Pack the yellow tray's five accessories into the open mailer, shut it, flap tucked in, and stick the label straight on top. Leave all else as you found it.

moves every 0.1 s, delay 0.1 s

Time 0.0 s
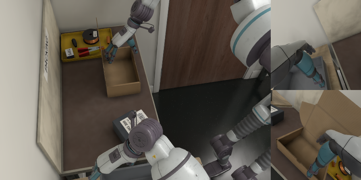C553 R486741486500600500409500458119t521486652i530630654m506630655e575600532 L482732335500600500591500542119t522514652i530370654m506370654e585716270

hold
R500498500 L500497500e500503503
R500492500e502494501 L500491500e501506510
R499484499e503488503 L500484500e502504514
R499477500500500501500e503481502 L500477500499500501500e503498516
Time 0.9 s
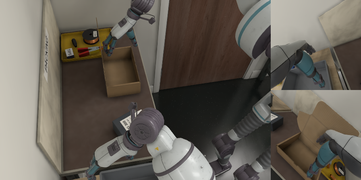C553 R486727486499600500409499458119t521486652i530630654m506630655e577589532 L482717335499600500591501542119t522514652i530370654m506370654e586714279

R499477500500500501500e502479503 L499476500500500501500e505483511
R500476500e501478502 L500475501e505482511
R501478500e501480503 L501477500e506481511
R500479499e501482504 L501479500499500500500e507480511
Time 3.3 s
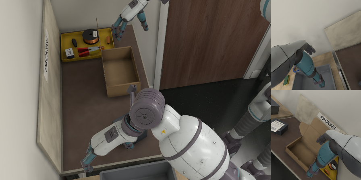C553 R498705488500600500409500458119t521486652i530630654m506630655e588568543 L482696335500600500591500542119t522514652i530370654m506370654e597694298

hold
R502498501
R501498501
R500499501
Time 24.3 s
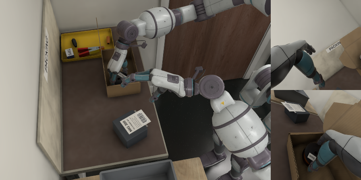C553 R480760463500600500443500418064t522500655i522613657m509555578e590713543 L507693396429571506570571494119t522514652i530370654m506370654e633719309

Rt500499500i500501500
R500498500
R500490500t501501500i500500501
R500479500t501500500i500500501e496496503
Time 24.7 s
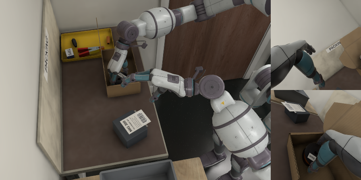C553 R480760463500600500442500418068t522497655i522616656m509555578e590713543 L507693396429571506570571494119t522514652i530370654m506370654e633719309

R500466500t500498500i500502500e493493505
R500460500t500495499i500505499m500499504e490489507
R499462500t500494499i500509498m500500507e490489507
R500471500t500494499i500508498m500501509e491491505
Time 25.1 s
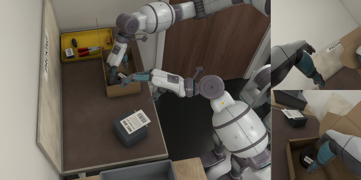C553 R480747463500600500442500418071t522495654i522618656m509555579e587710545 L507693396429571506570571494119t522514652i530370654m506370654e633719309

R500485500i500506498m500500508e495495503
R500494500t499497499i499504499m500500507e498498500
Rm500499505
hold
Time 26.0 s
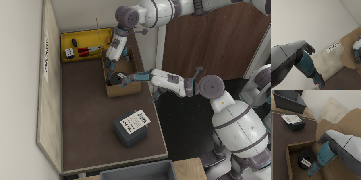C553 R481740463500600500442500418082t521488652i521628653m509554593e585708546 L507693396429571506570571494119t522514652i530370654m506370654e633719309

R501498536500506500500t500506501i500496501
R502497549500508500500t500509501i500493501
R502497555500508500500t500511500i500491501
R502497556500509500500t500510499i500489500e526493517
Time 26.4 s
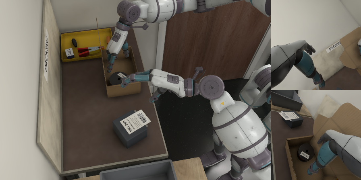C553 R481739476500600500437500423074t521494654i521623655m509554593e591705552 L507693396429571506570571494119t522514652i530370654m506370654e633719309

R501497556501509500500t500510500i500489500e525496513
R501497555501509500500t500510500i500490500
R501497555501509500500t500506500i500491500
R502498556501510500500t500504500i500496500
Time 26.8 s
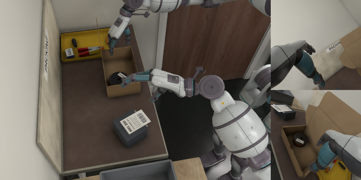C553 R481738500500600499427499432055t521507653i521609655m509554593e602703558 L507693396429571506570571494119t522514652i530370654m506370654e633719309

R500498556501510500500t500503500i500496500
R491499554501510500500t500502500
R480501549500511500500t500513499i501487499m500500497
R466504539500512500500t500501500i500499500m499500500
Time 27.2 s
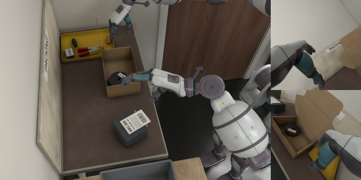C553 R480737524500600500418500443047t522511653i521603655m509554593e609701562 L507693396429570506570571494119t522514652i530370654m506370654e633719309

R455507528501512500500t499500500i500502500m500500501
R448508519502511500500t500496500m500500502
R445508513501510500500t500498500
R444508507501508501500
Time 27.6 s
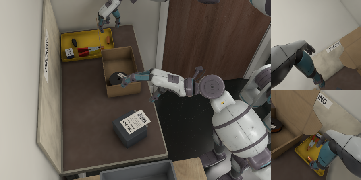C553 R463740537501600499409500458044t521514653i522602655m508554593e596699560 L507693396429571506570571494119t522514652i530370654m506370654e633719309

R444508502501505501500
R447508498501504501500e452490481
R449506497501503501500
R452506496501503501500
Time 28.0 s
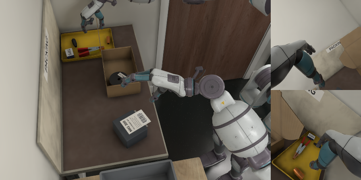C553 R440743539501600499406501466045t521513653i522602655m508554593e575695553 L507693396429571506570571494119t522514652i530370654m506370654e633719309

R454507495501503502500
R456507496501503502500
R460505496501502501500
R467504496501501501500
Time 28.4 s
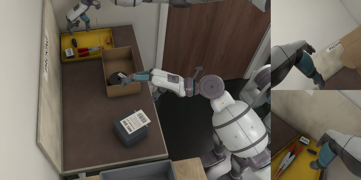C553 R421746538501600499404501470045t521513653i522602655m508554593e556691541 L507693396429571506570571494119t522514652i530370654m506370654e633719309

R482502497501501501500
hold
R500499499
hold
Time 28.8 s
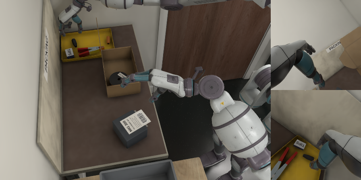C553 R412748537501600500404501472045t521513653i522602655m508554593e547688533 L506693396429571506570571494119t522514652i530370654m506370654e633719309

hold
hold
R498501499
hold
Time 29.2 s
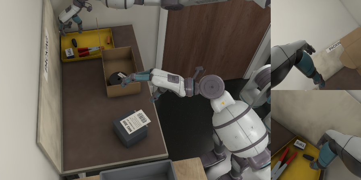C553 R412747537500600500404500472045t521513653i522602655m508554593e548688533 L507693396429571506570571494119t522514652i530370654m506370654e633719309

R499500500
hold
hold
R500514501500502500500t500501500
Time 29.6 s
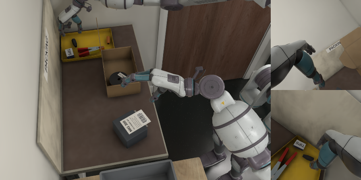C553 R411747537500600500404500472045t521513653i522602655m508554593e547688533 L507693396429571506570571494119t522514652i530370654m506370654e633719309

R500528501500504500500t500505500i500496500
R501535501500504500500t500508500i500493500
R500531501t500511500i500490500
R500525500500501500500t500511500i501489500
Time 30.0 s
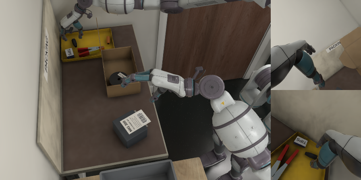C553 R411759538500600500403500476037t522518653i522598655m508554593e547690530 L507693396429571506570571494119t522514652i530370654m506370654e633719309

R500518500t500510500i501489500
R500509500t500509500i501488500
Rt500509500i501489500
Rt500510500i501488500
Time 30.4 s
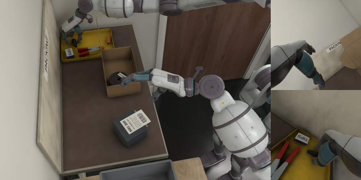C553 R411765538500600499403500477019t521530653i523585655m509554593e545691527 L507693396429570506570571494119t522514652i530370654m506370654e633719309

Rt500510500i501488500
Rt500510500i501493500
R500501500t500502499i501495498
R502493500501502499500t501510496i502488495m500500497
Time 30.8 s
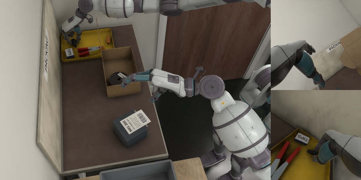C553 R411764538500600499403500477008t521538654i523578656m509554593e545691527 L507693396429571506570571494119t522514652i530370654m506370654e633719309

R505484500501504500500t502517494i504480493m500499496
R515476501500506500500t502521493i503479493
R528475502499508500500t502521493m500500496e536520521
R538477502499509500500t502522493m500500496e543531513
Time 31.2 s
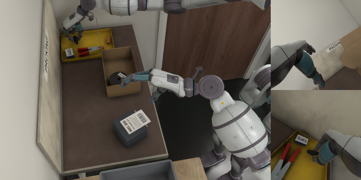C553 R416757538500600500401500484007t521537653i524575654m509554590e551694533 L506693396429571506570571494119t522514652i530370654m506370654e633719309

R545483502500509500500m500500496e548531514
R548485500500510499500m500500496e550524518
R550486494500512499500
R549485488500514499500m500500496
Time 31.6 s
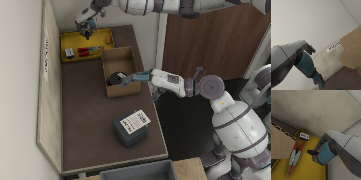C553 R435750538499600500400499498007t521537653i524575655m509554585e572706540 L507693396429571506570571494119t522514652i530370654m506370654e633719309

R549485483500515499500
R548484480500515499500t503521493m500500496
R548485479500515498500
R545486476500515498500
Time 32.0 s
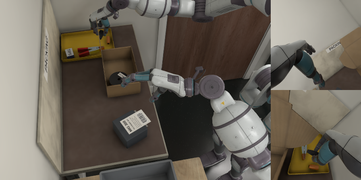C553 R456743530499600500402499520007t521537653i524575655m509554580e591714543 L507693396429571506570571494119t522514652i530370654m506370654e633719309

R541489469500515499500m500502499
R532493461500515499500
R520499453500513498500
R510503447500512498500
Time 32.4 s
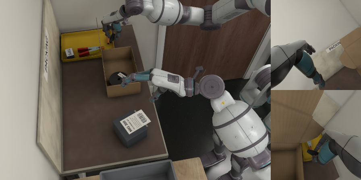C553 R472738517498600500409498541007t521537653i524575655m509556579e601723536 L507693396429570506570571494119t522514652i530370654m506370654e633719309

R503506445500511498500
R500506449500509499500
R500505458500507499500
R501503471500505499500
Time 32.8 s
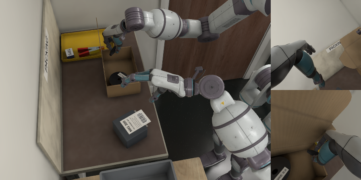C553 R473741495499600500416499554008t522537653i524575655m509556579e596730522 L506693396429571506570571494119t522514652i530370654m506370654e633719309

R501502487
R500501497
hold
hold
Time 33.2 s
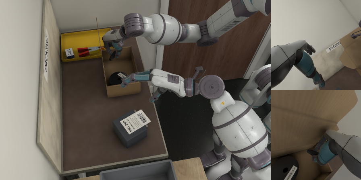C553 R474741489500600500418500557008t522537653i524575655m509556579e594731516 L507693396429571506570571494119t522514652i530370654m506370654e633719309

hold
hold
R501499501
hold
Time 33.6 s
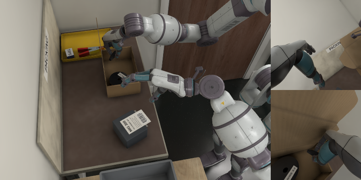C553 R474741489500600500418500557008t522537653i524575655m509556579e593731516 L507693396429571506570571494119t522514652i530370654m506370654e633719309

hold
hold
hold
Re498493513
Re495486526
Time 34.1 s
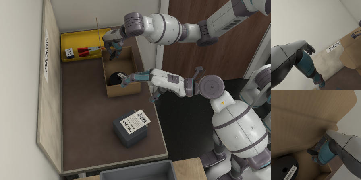C553 R474741490500600500418500557008t522537653i524575655m509556579e594731517 L507693396429571506570571494119t522514652i530370654m506370654e633719309

Re494482531
R500500500e493481530
Re492479529
Re492478528
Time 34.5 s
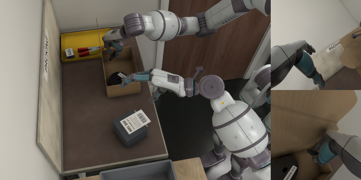C553 R474741490500600500418500557008t522537653i524575655m509556579e591724528 L507693396429570506570571494119t522514652i530370654m506370654e633719309

Re492478527
Re493482520
hold
hold
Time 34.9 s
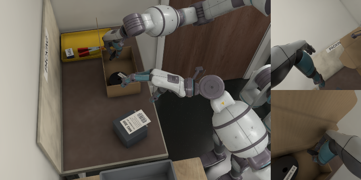C553 R474741490500600501418500557008t522537653i524575655m509556579e588716539 L507693396429571506570571494119t522514652i530370654m506370654e633719309

hold
R499517500
R498536500
R500549500e513510495
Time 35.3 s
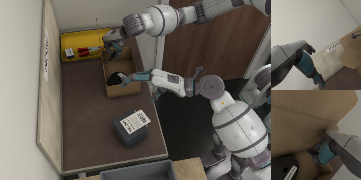C553 R474743489500600500418500557008t522537653i524575655m509556579e588716539 L507693396429570506570571494119t522514652i530370654m506370654e633719309

R500548500e512508496
R500536500
R500521499
R501510500t504521494i503481494
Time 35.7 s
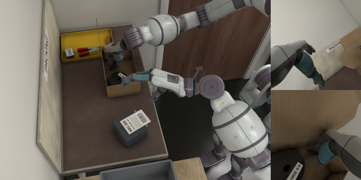C553 R473762489501600500418501557008t522537653i524575655m509556579e593719537 L507693396429571506570571494119t522514652i530370654m506370654e633719309

hold
hold
hold
R500501500t502516495i502485495
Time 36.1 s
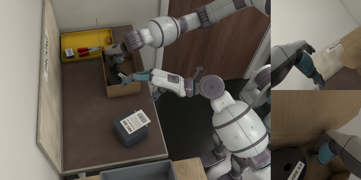C553 R474765489500600500418500557008t523537653i524575655m509556579e594720536 L507693396429570506570571494119t522514652i530370654m506370654e633719309

R500502500t501506499i501495499
Rt500499500i500501500
R500500500
R500490500i500501500
R500477500t500499500i500501500
R499461500t500497500i499503500m500500501
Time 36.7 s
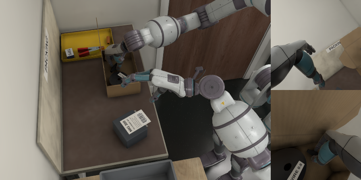C553 R474763489500600500418500557010t523536653i524577655m509556579e593720536 L507693396429571506570571494119t522514652i530370654m506370654e633719309

R500453501500501500500t500494500i499508500m500498505e487489508
R499451505499505502500t499491500i498510500m500496507
R498457513498509503500t499490500i499512500m500500506
R495471526497513504500t499489500i499511499m500500504
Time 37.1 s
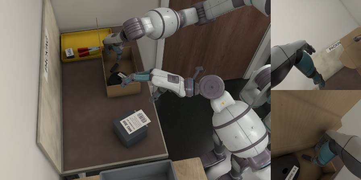C553 R473745490498600499420499559018t522531653i523583655m509554583e589716539 L507693396429570506570571494119t522514652i530370654m506370654e633719309

R492482537497515505500t500488500i499511499m500500503
R492490543497516505500t500488500i499511500m500500506e506500504
R492494544497517505500t500488500i500512500m500500506e507500503
R492499543497517506500t500488500i500512500e507503500
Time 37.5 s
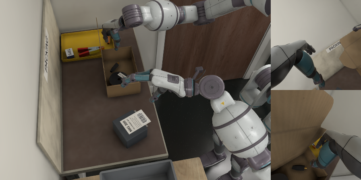C553 R470735504491599495434497575038t521517653i521597654m509554589e590716540 L507693396429571506570571494119t522514652i530370654m506370654e633719309

R492504541497517506500t500488500i500511500e508505497
R493513540497517505500t500488500i500511500
R492515540497516506500t500490500i500510500
R493522539497516506500t500495500
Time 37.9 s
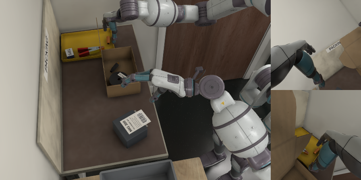C553 R466736522481598493455498589060t521502653i521612655m509554593e593718538 L507692396429570506570571494119t522514652i530370654m506370654e633719309

R493523538497516506500t500499500i500503500e505509491
R494520532498514505500e503506493
R496516525499511504500e501505494
R497509513500507503500e501503495
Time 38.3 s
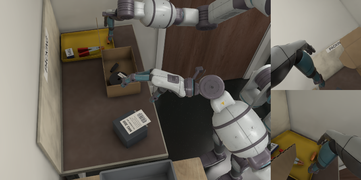C553 R463745538472596493476500597068t521497653i521618655m509554593e595722535 L507693396429571506570571494119t522514652i530370654m506370654e633719309

hold
hold
hold
hold
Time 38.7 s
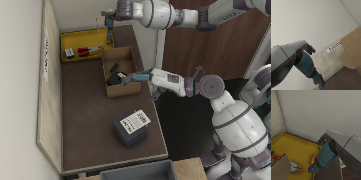C553 R462747542469595494482500598068t521498653i521618655m509554593e595722534 L507693396429570506570571494119t522514652i530370654m506370654e633719309

hold
R500513500t500503500i500497500
R500527500500501500500t500506500i500494500
R500534500t500509500i500491500
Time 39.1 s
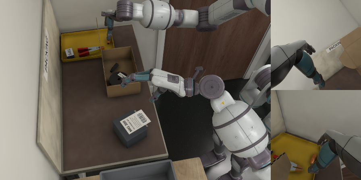C553 R462749542469595495482500598067t521498653i521618655m509554593e596723533 L507693396429570506570571494119t522514652i530370654m506370654e633719309

R499531500500501500500t500511500i500490500e504506494
R500526500t500511500i500489500e504504496
R501519501t500510500i500489500e503503497
R500508500t500510500i500489500
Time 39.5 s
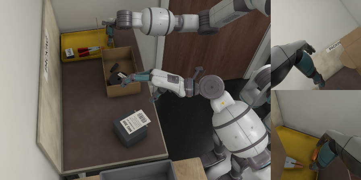C553 R462763542470595495483500599049t521510653i521606655m509554593e597726530 L507693396430571506570571494119t522514652i530370654m506370654e633719309

Rt500509500i500489500
Rt500509500i501489500
Rt500509500i501494500
Rt499500500i500499500
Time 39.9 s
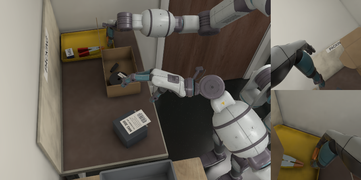C553 R462764542470595495483500599033t522519654i522592655m509554593e598726530 L507693396429570506570571494119t522514652i530370654m506370654e633719309

Rt500506499i501492499m500500498
Rt501514498i502484497m500499496
R500500500t501521496i503478495
R500492499500497500500i503480495m500500496
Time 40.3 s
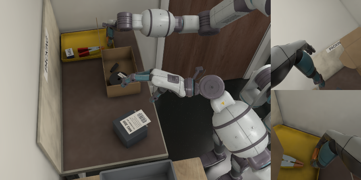C553 R462765542470595495483500599031t522520653i522589655m509554590e598726530 L507693396429571506570571494119t522514652i530370654m506370654e633719309

R501482498500492500500t501523496i503478495m500500496
R505475495500487501500m500500496
R509474491500483501500m500500496e517488524
R511478487500481500500t502523496m500500496e519487525
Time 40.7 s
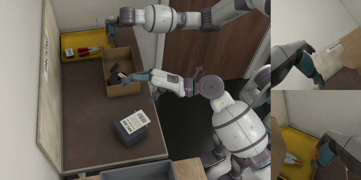C553 R463757540470595491470500595030t522521653i522589655m509553586e601724534 L506693396429571506570571494119t522514652i530370654m506370654e633719309

R512483484500481500500e519488523
R513487483499481500500m500500496
R514487482499481500500
R514485482499481500500
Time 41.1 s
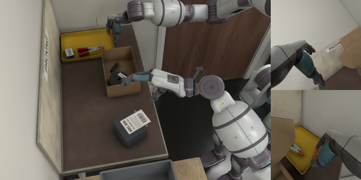C553 R469750533474595483445500583030t522521653i522589655m509554581e609719544 L507693396429571506570571494119t522514652i530370654m506370654e633719309

R514487482499481500500m500502498
R514487482500481500500e515482522
R513487482500481500500
R512488481499480500500
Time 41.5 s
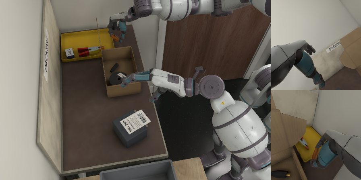C553 R475744525480595478424499565031t522521653i522589655m509555579e616713552 L507693396429571506570571494119t522514652i530370654m506370654e633719309

R511489480499480500500
R509491480499481500500
R507492479499481500500
R505494478499481499500
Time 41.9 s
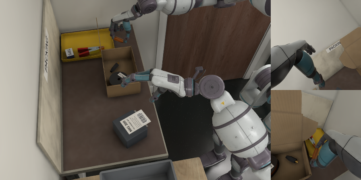C553 R480740516487595473409499541031t522521653i522589655m509556579e619705560 L507693396429570506570571494119t522514652i530370654m506370654e633719309

R503495477499481500500
R501498476499481500500
R500500475499481500500e485478514
R498501475499481500500e482478513
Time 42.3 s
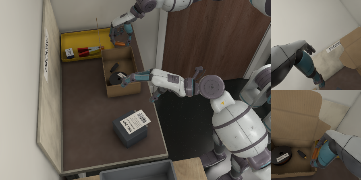C553 R482739506495595470401499514031t522521653i522589655m509556579e616698566 L507693396429571506570571494119t522514652i530370654m506370654e633719309

R497502474499481499500e478481509
R496503473499481499500
R495502473499481500500
R495503473499481500500
